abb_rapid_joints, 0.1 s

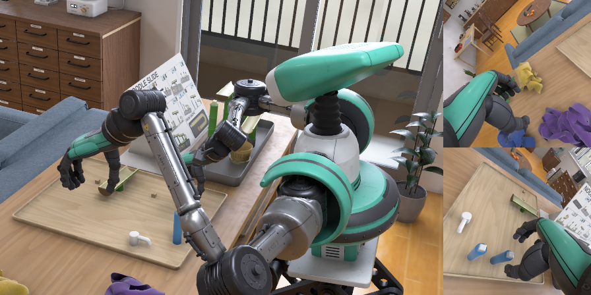R joints 92 26 -84 130 52 -112 111, 389 -13 138, 0 0 -100, 96 -28 0, 54, tips 15 12 125, 23 81 126, 6 81 126, -10 40 66, -22 39 60. L joints 88 84 -35 111 88 -98 25, 433 387 370, 0 -1 -100, -100 -1 0, 50, tips 15 -14 124, 21 -79 126, 4 -80 125, -12 -80 122, -27 -82 109. Torso joints 214. Base. Camera -63 1220 975, 25 -84 -47, -94 -33 9
T_ROB_R: MoveAbsJ [92.4,26.1,-84.5,129.7,52.2,-111.9,110.6], vmax, fine, tool0;
T_ROB_R: g_MoveTo 53.7;
T_ROB_R: Set_thumb [14.7,12.2,124.6];
T_ROB_R: Set_index [23.4,80.6,125.8];
T_ROB_R: Set_middle [6.5,81.1,125.5];
T_ROB_R: Set_ring [-9.7,39.9,65.6];
T_ROB_R: Set_little [-21.7,38.8,59.6];
T_ROB_L: MoveAbsJ [87.9,84.0,-35.2,110.7,88.1,-97.7,24.8], vmax, fine, tool0;
T_ROB_L: g_MoveTo 50.4;
T_ROB_L: Set_thumb [15.3,-14.1,124.3];
T_ROB_L: Set_index [20.9,-79.2,125.6];
T_ROB_L: Set_middle [4.1,-79.6,125.1];
T_ROB_L: Set_ring [-12.4,-80.3,121.6];
T_ROB_L: Set_little [-27.5,-82.0,109.3];
Set_torso [214.4];
Set_base [0.0,0.0,0.0];

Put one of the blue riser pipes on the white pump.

T_ROB_R: MoveAbsJ [93.6,27.0,-87.7,130.4,51.9,-109.5,112.2], vmax, fine, tool0;
T_ROB_R: g_MoveTo 47.6;
T_ROB_R: Set_thumb [14.7,16.2,124.6];
T_ROB_R: Set_index [23.5,76.6,125.8];
T_ROB_R: Set_middle [6.5,77.1,125.5];
T_ROB_R: Set_ring [-9.8,39.9,65.6];
T_ROB_R: Set_little [-21.2,39.3,59.4];
T_ROB_L: MoveAbsJ [87.8,84.1,-35.3,110.7,88.1,-97.5,24.9], vmax, fine, tool0;
T_ROB_L: g_MoveTo 50.5;
T_ROB_L: Set_thumb [15.2,-13.3,124.4];
T_ROB_L: Set_index [20.9,-79.1,125.6];
T_ROB_L: Set_middle [4.1,-79.7,125.3];
T_ROB_L: Set_ring [-12.4,-80.4,121.6];
Set_base [0.1,-0.1,0.0];
